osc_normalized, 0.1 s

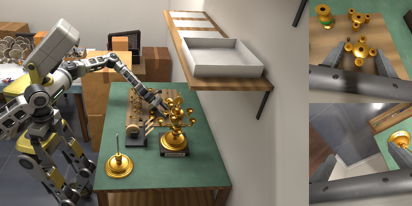R 280 -319 348, 0 0 -100, 0 100 0, 110. L 601 371 34, 78 -11 -62, -14 -99 0, 64. Base. Camera 735 -818 966, -14 80 -58, 98 21 5

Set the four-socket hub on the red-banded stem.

[0.000, 0.000, 0.000, 0.000, 0.000, 0.000, -1.00, -0.004, -0.020, 0.111, 0.000, 0.000, 0.000, 0.01, 0.000, 0.000, 0.000]
